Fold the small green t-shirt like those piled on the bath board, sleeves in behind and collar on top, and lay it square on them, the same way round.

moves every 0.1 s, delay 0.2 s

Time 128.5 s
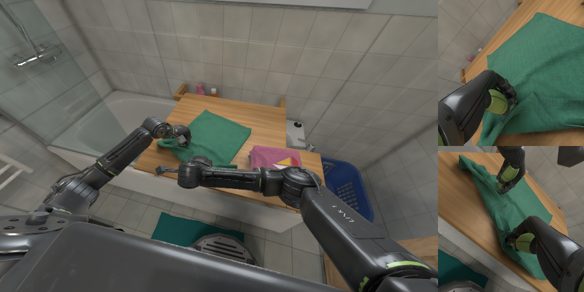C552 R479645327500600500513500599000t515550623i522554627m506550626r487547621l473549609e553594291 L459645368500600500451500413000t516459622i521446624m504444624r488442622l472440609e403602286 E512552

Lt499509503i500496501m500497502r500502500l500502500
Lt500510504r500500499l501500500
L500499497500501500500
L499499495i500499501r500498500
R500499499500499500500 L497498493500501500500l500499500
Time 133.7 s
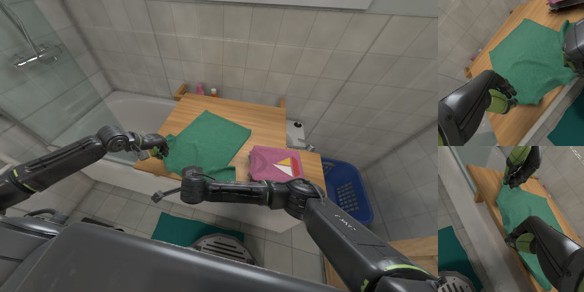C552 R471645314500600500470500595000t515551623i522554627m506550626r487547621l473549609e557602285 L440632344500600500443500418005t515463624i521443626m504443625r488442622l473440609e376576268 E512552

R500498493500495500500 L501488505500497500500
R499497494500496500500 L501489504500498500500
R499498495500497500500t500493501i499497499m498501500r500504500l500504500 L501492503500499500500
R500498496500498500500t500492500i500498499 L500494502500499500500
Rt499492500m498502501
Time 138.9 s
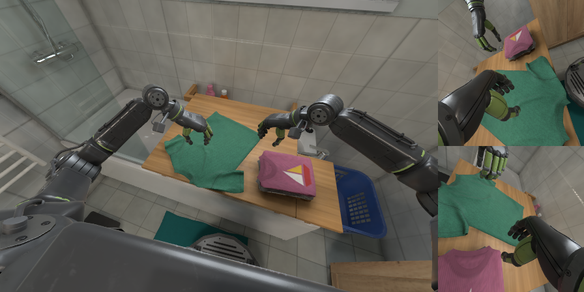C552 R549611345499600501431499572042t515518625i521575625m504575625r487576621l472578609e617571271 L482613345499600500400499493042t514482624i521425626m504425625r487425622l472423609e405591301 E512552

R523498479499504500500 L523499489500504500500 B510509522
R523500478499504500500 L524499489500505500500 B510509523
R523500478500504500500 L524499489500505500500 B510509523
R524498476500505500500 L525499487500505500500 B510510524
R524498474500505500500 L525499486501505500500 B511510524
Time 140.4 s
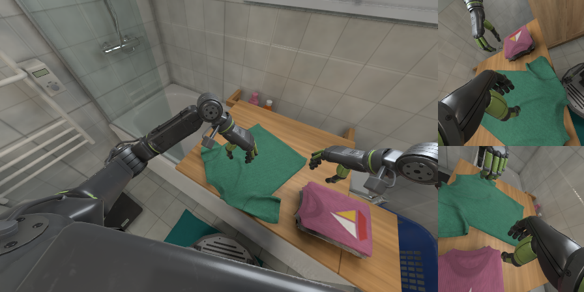C552 R584611310499600500451500587042t515518625i521575625m504575625r487576621l472578609e634557223 L519613326499600500402499518042t514482624i521425626m504425625r487425622l472423609e432596311 E512552

R514499479500504500500 L516499487500503500500 B508507517
R511499481500503500500 L514499488500503500500 B507506516
R509498483500503499500 L511499489500503499500 B506506514
R508498484 L510499490500502499500 B506505513
R507499486499502500500 L508499491500502500500 B505504511
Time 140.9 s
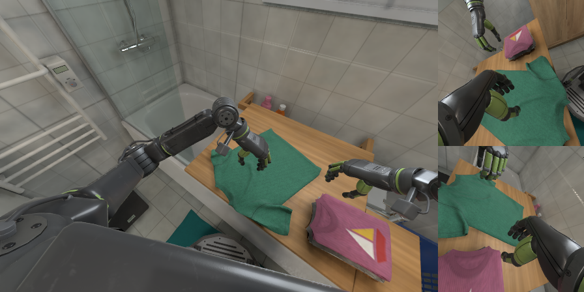C552 R592611299499600501457499590042t515518625i521575625m504575625r487576621l472578609e632548208 L528613320499600500403499525042t514482624i521425626m504425625r487425622l472423609e441597312 E512552

R506499489 L507499493500502500500 B504503509
R505499491500502500500 L506499494 B503503507
R503499493 L504498495500501500500 B502502505
R500499496 L501499497 B501502503
hold
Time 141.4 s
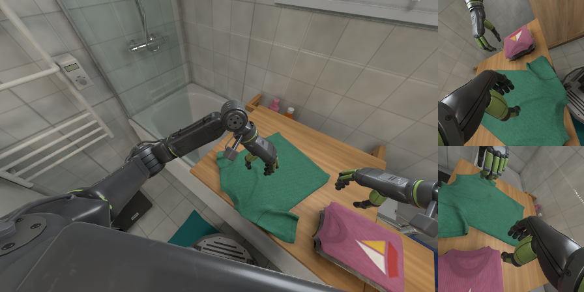C552 R597611292500600500460500592042t515518625i521575625m504575625r487576621l472578609e630542201 L533613316499600500404500528042t514482624i521425626m504425625r487425622l472423609e445597312 E512552

L499499499
hold
hold
hold
hold
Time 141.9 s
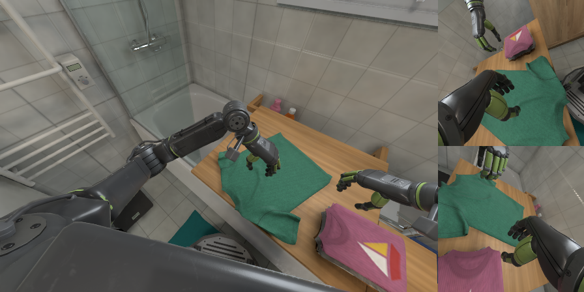C552 R597611292500600500461500592042t515518625i521575625m504575625r487576621l472578609e629541200 L534613315499600500404499529042t514482624i521425626m504425625r487425622l472423609e446597312 E512552

hold
R499498499e499502499 L499498499e502501501
R499498499e499506497 L499498499e503504503
Re498511496 Le504507505
Re498514496 Le505508506
Re498515496 Le505508506
R499498500e499514497 L499499500e505507505
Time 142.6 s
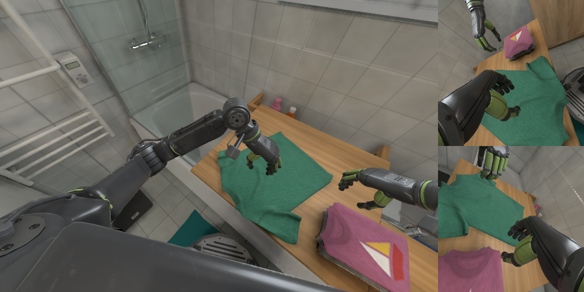C552 R597607292500600500461500592042t515518625i521575625m504575625r487576621l472578609e629541199 L534609315499600500404499529042t514482624i521425626m504425625r487425622l472423609e447596314 E512552

R499499500e499511498 Le504506504
R499499500e499506500
hold
hold
hold
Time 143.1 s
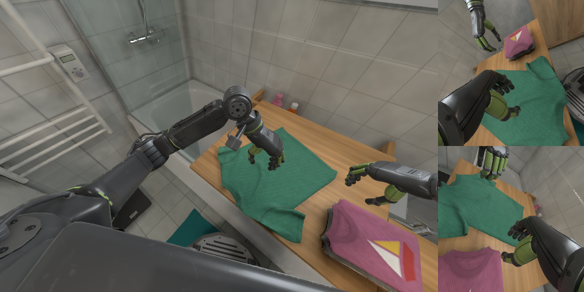C552 R597600292500600500461500592042t515518625i521575625m504575625r487576621l472578609e628540198 L534603315499600500404499529042t514482624i521425626m504425625r487425622l472423609e448592316 E512552

hold
E498500
E483500
E455500
E423500
E399500
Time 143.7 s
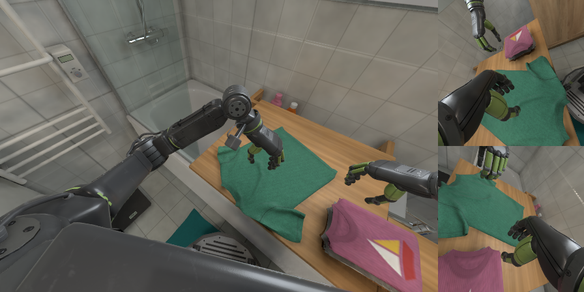C552 R595601295500600500458500591042t515518625i521575625m504575625r487576621l472578609e629540203 L531603316499600500403499525042t514482624i521425626m504425625r487425622l472423609e446592314 E510552

E393500
E408500
E440500
hold
hold
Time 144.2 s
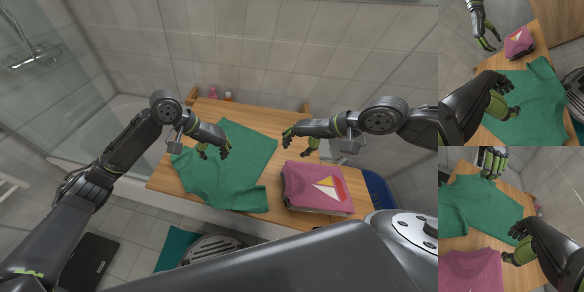C552 R554601332500600500420500560042t515518625i521575625m504575625r487576621l472578609e628540267 L488603321500600499403499477042t514482624i521425626m504425625r487425622l472423609e413592278 E482552

hold
hold
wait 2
R499499503 L505500496500501500500
R499500507500499500500t500501500 L512500493500502500500t501500500i500501500
R499501513500498500500 L521501490500503499500
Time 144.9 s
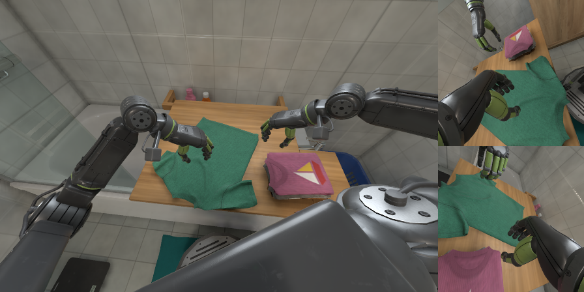C552 R547601336500600500416500554042t515518625i521575625m504575625r487576621l472578609e625540276 L482603320500600499405499470042t514482624i521425626m504425625r487425622l472423609e411592272 E478552

R499502517500498500500r500499500l500499500 L527503488501504499500t500499500
R499505520500497500500 L532505485501505498500
R498507523500497500500i500499500m500499500 L534507483501506498500t500499500i500501500m500501500
R498509524501497499500 L533510483500506498500
R497511523501497499500t500502499m501500500 L532512484500505498500t500499500r500501500l500501500
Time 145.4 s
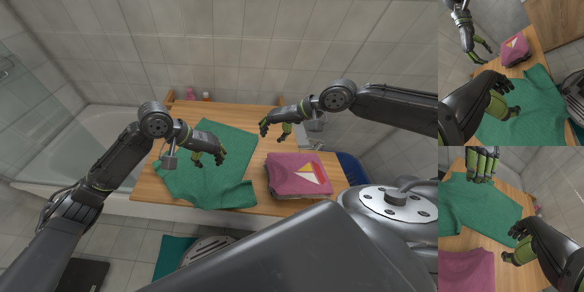C552 R547603344499600500414500551041t515519625i521575625m504575625r487575621l472577609e623546284 L495605314501600500403501477040t515481624i521425626m504425625r487425622l472423609e419595275 E478552

R497513522500496500500t500501500m500499500 L530514485501505498500
R498514521500496500500t500502500m500500501r500499500l500499500 L529514486501506498500i500501500
R498515521501497500500t499500500m500499500 L527515487501506499500
R497517521501497499500 L525516487500505499500e514502501
R497521520 L524519487500504500500e507494506
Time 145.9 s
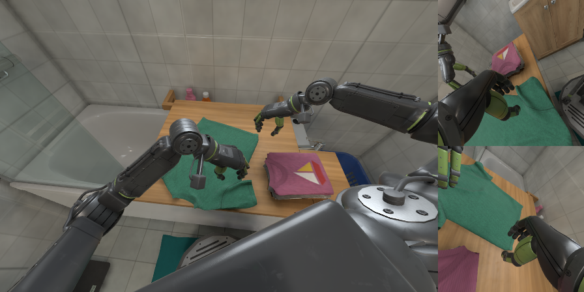C552 R545609356500600499411500546039t515520624i521574625m504574625r487575621l472577609e620552293 L511612307504600500401504487039t515480624i521426626m504426625r487426622l472424609e427599275 E478552

R497525519500498500500i500499500 L522522489500503502500t500499500l500501500e504489510
R497527517500498500500 L518523490500502503500m500501500e505489510
R497526514 L515521491500501502500e505491507
R497520510501499500500 L510517493500501501500e504494505
R498514506 L506512496e503496504
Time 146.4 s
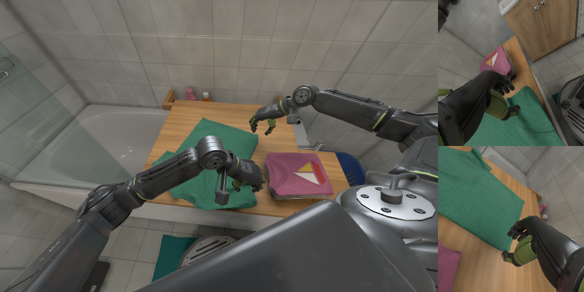C552 R544623368500600499409500541038t515520624i521573625m504573625r487574621l472576609e612563302 L524624301501600500400501494038t515479624i521427626m504426625r487426622l472424609e431596278 E478552

R499506502 L503506497
R499501500 L501501498501500500500
hold
hold
hold
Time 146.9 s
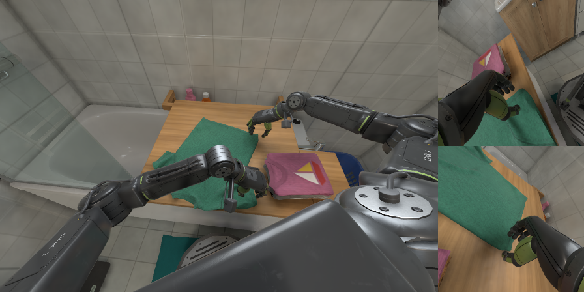C552 R543629370500600500409500541038t515520624i521573625m504573625r487574621l472576609e611565304 L527629300500600500400500495037t515479624i521427626m504427625r487426622l472425609e432595279 E478552

hold
R499497498 L498499499
R498497498
hold
hold
hold
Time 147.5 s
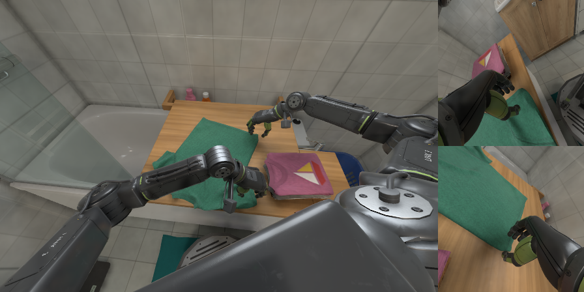C552 R543629370500600500409500541038t515520624i521573625m504573625r487574621l472576609e611565304 L526629300500600500400500495037t515479624i521427626m504427625r487426622l472425609e432595279 E478552

R499500499 L499500499
R499502499 L499502498e499495503
R499504499 L499505498e498492505
R499506499 L499507499e499494504
R499508498 L499509499e500499501
R499509498 L499509499e501502499
R499509499 L500508499500500500500e502504498
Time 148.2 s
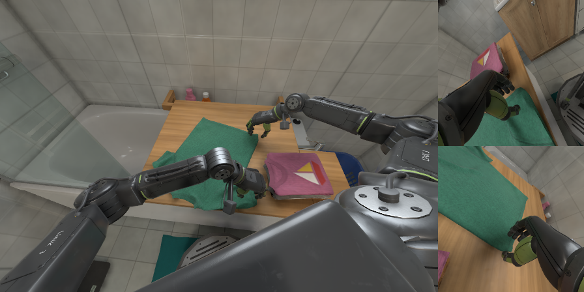C552 R543631370500600500409500541038t515520624i521573625m504573625r487574621l472576609e610566304 L526632299500600500400500495037t515479624i521427626m504427625r487426622l472425609e430593280 E478552

R499508499 L500507499
R499505499 L500505499
R499502499 L499504499
hold
R500499499
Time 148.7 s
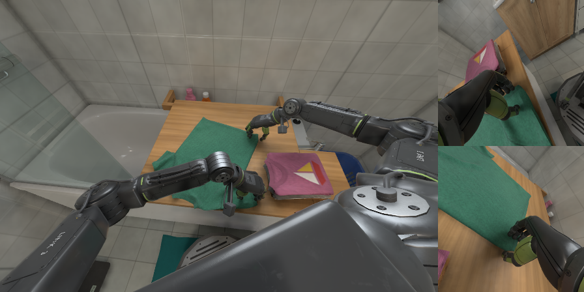C552 R542635370500600500409500541038t515520624i521573625m504573625r487574621l472576609e610567305 L526636299500600500400500495037t515479624i521427626m504427625r487426622l472425609e431594279 E478552

R500499499
hold
hold
R499500499 L500500499
R499501499 L500501499
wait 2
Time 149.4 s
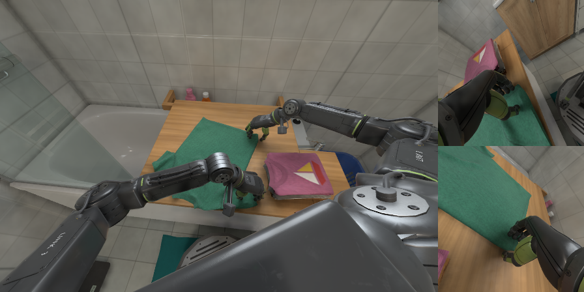C552 R542636370500600500409500541038t515520624i521573625m504573625r487574621l472576609e609568305 L526636299500600500400500495037t515479624i521427626m504427625r487426622l472425609e431595279 E478552

R500500499 L499501499
R500501499 L499502499
L499502499i499499500
Rm499500501 Lm500499500
R500501499
Li500499500
hold
Rt501504500i500499500m500499500r500493500l500493500 Lt501494499i500503500m500501500r500506500l500506500
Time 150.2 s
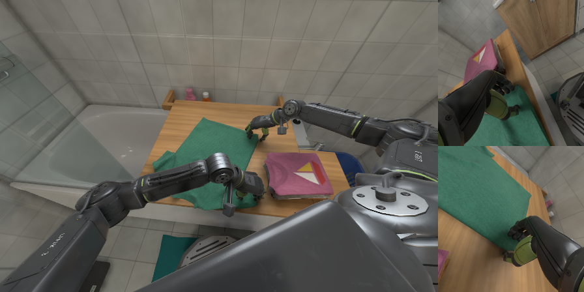C552 R542637371499600500409499541037t515520624i521573625m504572625r487574621l472576609e609568305 L526637300500600500400500495037t515479624i521427625m504427625r487426622l472425609e431595279 E478552

R500500499t501515497i500493499m500496499 L499501499t502479495i500510498m500505499
Rt500505500i500496500m500495500r500495500l500496500e500496501 L499500499t503467489i500518496m500509498
Rt500503500i500496500r500496500l500496500 Lt503467487i500519494m500510497r500504500l500503500
R500499498t500499502i500497501m500496501 Li500515496m500510498r500505500l500504500
Rt500499500i500499500m500499500r500497500l500496500 Lt502486494m500507498r500506500l500506500
Rt501513497i500493499m500496499r500497500l501496500 L500499499t502490496m500505500r500505500
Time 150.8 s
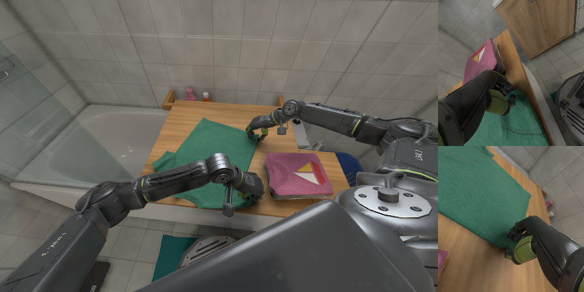C552 R542637371499600500409499541025t515528624i521568625m504568625r487566621l472569610e609567305 L526637299500600500400500495000t517453617i521440623m504436623r487433622l472431609e431595279 E478552

Rt503527490i500486495m501492497r500496500l501496500 Lt501495499i499510497r500505500l501505500
Rt504534485i499481493m501489496 Lt502490496i499514495m500504500r500504500l501504500
Rr500497500l500498500 Lt502491497i499513496r500504500l500504500
Rt502520490i499487496m500493498r500498500l500498500 Lt502485493i499517494m501505499l500503500
Ri500486495r500498500l500498500 Lt503484492i498518493m501506498r500503500l500502500
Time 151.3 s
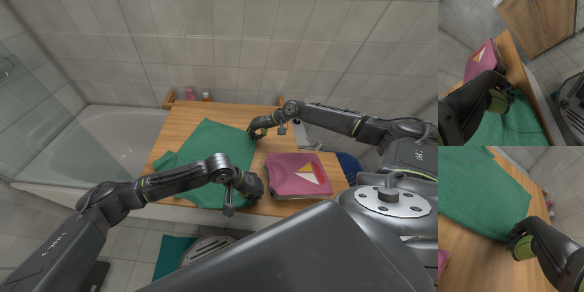C552 R542637370500600500409500541001t517544619i521559623m504560623r487561621l473563610e609567305 L526637300500600500400500495000t516451617i522439624m504442623r487441622l473439609e431595279 E478552

Rt503521489i500485495m500493498r500498500l500498500 Lt503483491i498519493l500502500
Rt503522488i500483494m500492497r500497500l500497500 Lt503482491m500507498r500502500l500502500
Lt503482490i499520492r500502499l500502500
Rt503523488m500491497r500497500l500498500 Lt503481490i499521492l500502500
Ri498483493l500498500 Lm500508497r500502500l500502500
Ri498482493m501491497 Lt503481489i497522491r500502500
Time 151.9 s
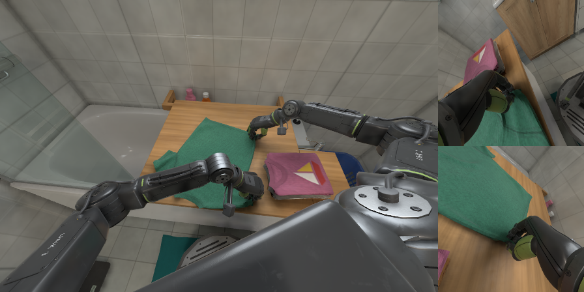C552 R542637370500600500409500541000t517544620i522559624m504559624r487557622l473559610e609567305 L526637300500600500400500495000t517450619i522440625m504444624r487445621l472443609e431595279 E478552

Rt503524487m501491497r500498500l500498500 Lt503480489r500502500l500502500
Li497522491m501508497r500502500
Ri500481492m500490496
Rt503525487 Lt506479488
Rl500499500 Li504523491r500501500l500501500
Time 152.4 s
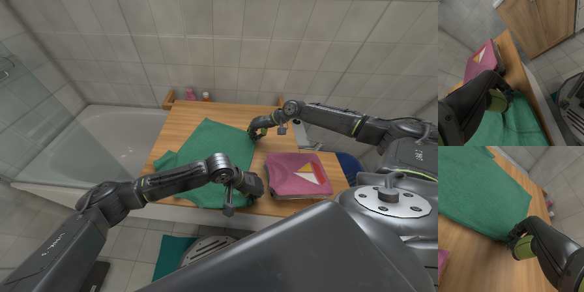C552 R542637370500600500409500541000t517544621i520560625m504558625r487555622l472557610e609567305 L526637300500600500400500495000t513450619i516440625m503445624r487447622l472446609e431595279 E478552

Rt502526486m501490496r500499500
Rt502526486 Lt506478488
Ri497480493 Lm501508496
R499498499i497480492m501489495 L499499499
R499497499r500499500l500499500 L498497499500501500500r500501500
R499495500t503527485i498479491m501489495 L498494500500501499500i503524490m502509495
R498493500 L497491500500502498500
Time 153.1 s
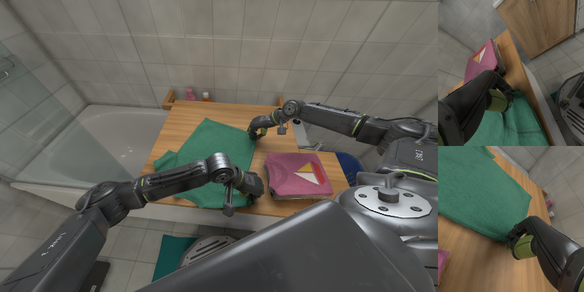C552 R542637370500600500409500541000t517544621i521559625m504558625r487553622l472555610e609567305 L526636299500600500400500495000t513450619i517440626m503445625r487448622l472447609e430595279 E478552

R498491500 L497489500500502497500t506477487l500501500
R498489500 L497487500500503497500
R497489500 L497487499500503497500
R497491500 L497489500500502497500
R498493500 L498491500500502498500m501510495
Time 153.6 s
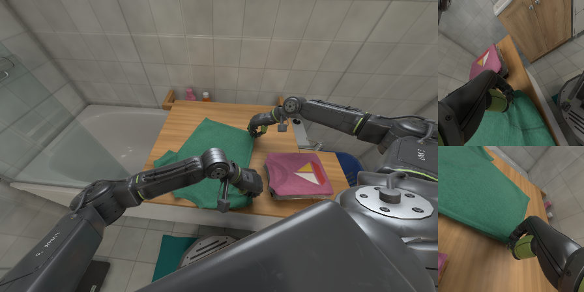C552 R541633371500600500409500541000t515544621i516559625m504557625r487553622l472555610e610566305 L525631300505600500400505500000t514450620i518440626m504444625r487449622l472447609e428593279 E478552

R498494499 L498493500
hold
hold
hold
hold
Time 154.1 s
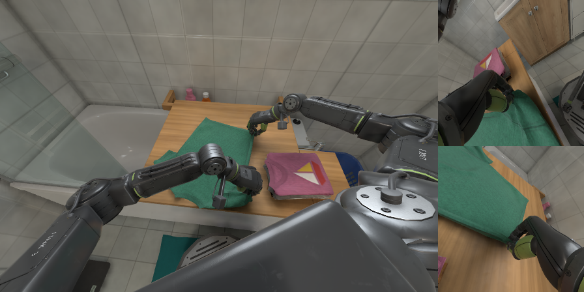C552 R541631371500600500409500541000t515544621i516559625m504557625r487553622l472555610e610566305 L524629300506600500400506502000t514450620i518440626m504444625r487449622l472448609e427593279 E478552

hold
R499497500 L498496499
R498496500500500499500 L496492500500501500500
R496495501 L494488502
R495494501 L492486502500501500500
R494493502500500499500 L490484503500501500500
R493492502499500498500 L488483504500502501500
R492493502 L486484505
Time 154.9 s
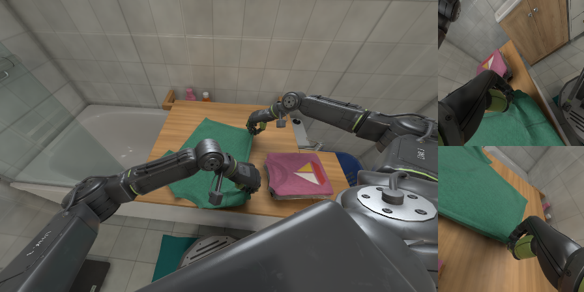C552 R540629372501600500409501541000t515544621i516559625m504557625r487553622l472555610e608566307 L522624301506600500400506503000t514450620i518440626m504444625r487449622l472448609e425590281 E478552

R492494502500500499500 L485486506500502501500
R492495502500500498500 L484488506500502501500
R491495502499500497500 L484489506500502502500
R491497502499500497500 L482490507500502502500
R491497503499500497500 L481491508500502502500
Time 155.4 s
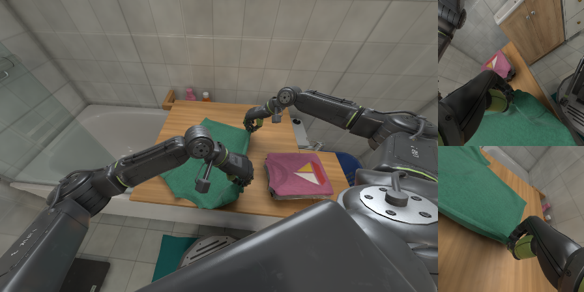C552 R536626373504600498409505541000t515544621i516559625m504557625r487553622l472555610e605567310 L514616305505600500400505506000t514450620i518440626m504444625r487449622l472448609e420585282 E478552

R491497503499500497500 L480493508500502502500
R491497503499500498500 L481495507500502502500
R491498503499500497500 L481498507500503502500
R491499503499500496500 L480500507
R491501503498500496500 L480502508500502501500
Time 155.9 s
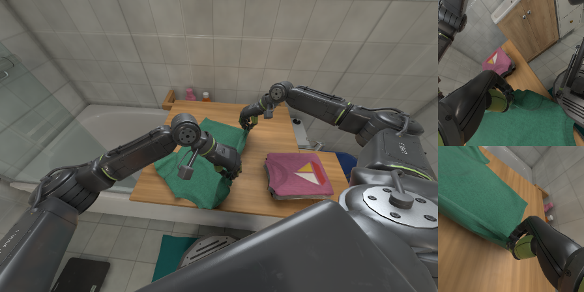C552 R532625375509599496409510540000t515544621i516559625m504557625r487553622l472555610e600568314 L504613309501600500401501510000t514450620i518440626m504444625r487449622l472448609e415581281 E478552

R490501502498500497500 L480504508500502500500
R491502502499500496500 L481505508500502500500
R492502502499500496500 L481507507500502500500
R492502502499500496500 L482507506500502500500
R493502502499500496500 L483508506500502500500
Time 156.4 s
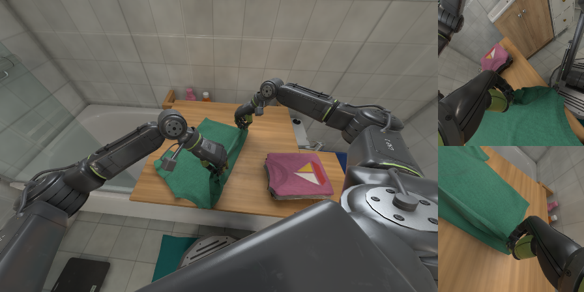C552 R527627377517598493410518540000t515544621i516559625m504557625r487553622l472555610e594569319 L494615314500600500401500514000t514450620i518440626m504444625r487449622l472448609e410582278 E478552

R493503502498500497500 L484509506501502500500
R494503502498500497500 L485511505
R493503501499500496500 L485513505500501500500
R494503501499500496500 L486514505500502500500
R495504501499500497500 L488514504
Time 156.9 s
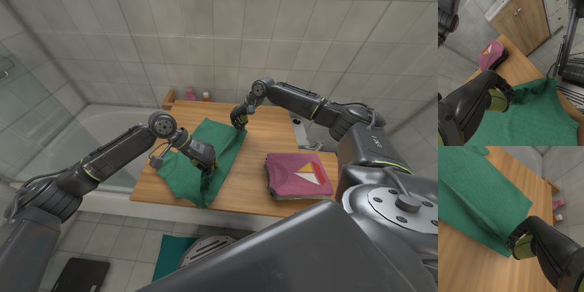C552 R524629378522597490411524539000t515544621i516559625m504557625r487553622l472555610e589570322 L486620317500600500401500517000t514450620i518440626m504444625r487449622l472448609e408583276 E478552

R496504501499500497500 L490513503
R497502500 L492510502
R498501500499500499500 L495507501500501500500
R499500499500500499500 L498503500
R499499499
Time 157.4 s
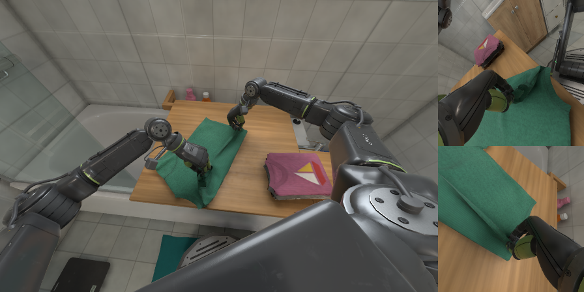C552 R522631379528595488413530539000t516544621i516559625m504557625r487553622l472555610e584571324 L480628320500600500402500518000t514450620i518440626m504444625r487449622l472448609e407586273 E478552

hold
hold
L499500499
R499499499 L499501499500500499500
R499500499499500499500 L499503499500500497500
R499501499499500498500 L499504499499500496500
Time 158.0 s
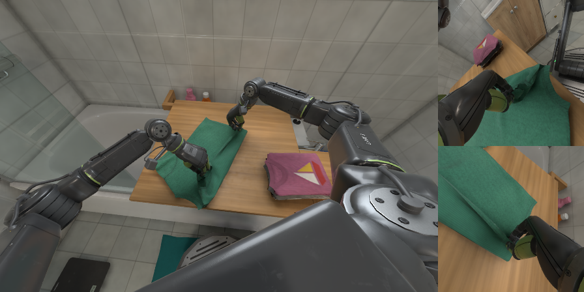C552 R522631380528595488413531538000t516544621i516559625m504557625r487553622l472555610e583571325 L480629320500600500402500519000t514450620i517440626m504444625r487449622l472448609e407586273 E478552

R498501499 L499504499499500496500
R498500499500500499500 L500504499500500496500
R499500499499500499500 L500504498500500497500
L499502498499500498500
R499499499500500499500 L499500499e499498501
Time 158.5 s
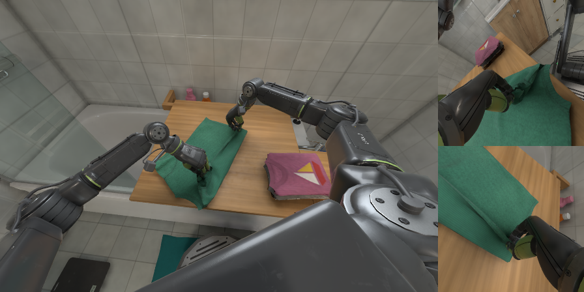C552 R521632380530594487414533538000t516544621i516559625m504557625r487553622l472555610e582572326 L480632320507600499402507519000t514450620i518440626m504444625r487449622l472448609e407589271 E478552

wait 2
L500499499
hold
Rt504524487i504481492m501492496r500501500l500501500 Lt505481490i502521492m501508496r500498500l500498500
R500499499t501507496i504491496m500500498r500508501l500507500 Lt503498498i502509496m501499498r500491501l498492501
Rt499487502i503506500m500510500r500514500l499513500 Lt502518504i503495499m500490500r500487500l500487500
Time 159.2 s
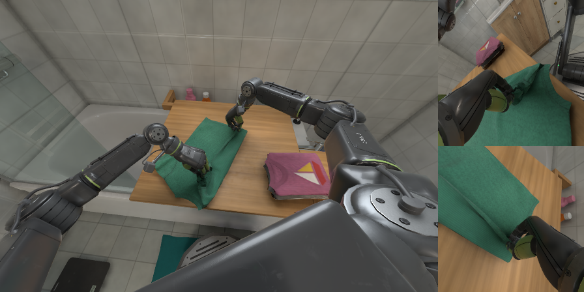C552 R521632380531594486414534538000t516544621i516559625m504557625r487553622l472555610e581571326 L480632320508600498402508519000t514450620i518440626m504444625r487449622l472448609e407589271 E478552

Rt497480503i500511501m500513501r501511500l500512500 Lt501526505i502490499m500487500r500483500l501484500
Rt497478503i501513501m500513501r501509499 Lt501529505i502489500m500487501r500489499l501489499
Rt499486502i501508501m500506501r500506500l501507500 Lt500516502i501492500m500493500r500493500l501492499
Rt500496500i500502500m500501500r500505500 Lt500505500i500498500m500498500r500497500
Lt500499500
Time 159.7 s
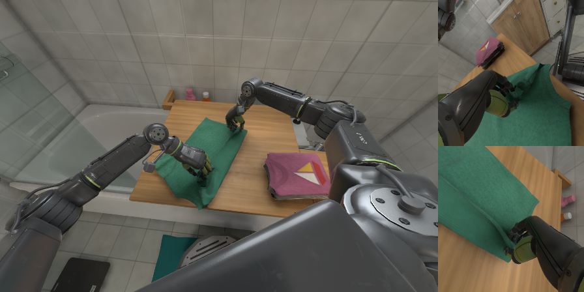C552 R521632380531594486414534538026t515527624i521568626m504569625r488566622l472568610e581572326 L480632320508600498402508519025t515472624i521432625m504432625r487432622l472431610e407589271 E478552

hold
hold
hold
R499495499501500501500 L498496499501499500500
R497492500501500503500 L496492500501498501500
R495487501502500505500 L494487501501497503500
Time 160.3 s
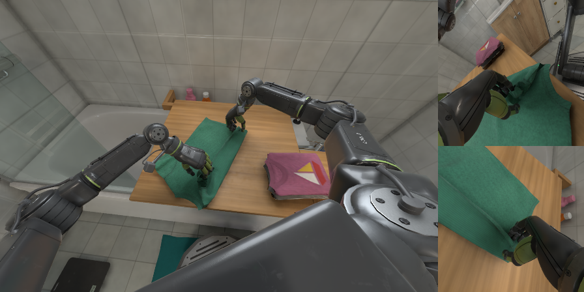C552 R521632380531594486414534538032t515523624i521570626m504570625r488571622l473572610e581572326 L480632320508600498402508519032t516477624i521430625m504430625r487430622l472428609e407589271 E478552

R494484502503500506500e505494499 L493484501500497504500
R493482502503500507500 L494482501500496505500
R491482502504501507500 L496481502501494505500
R490483501504501507500 L498481501501491503500
R489483501503502507500 L499482501500489501500
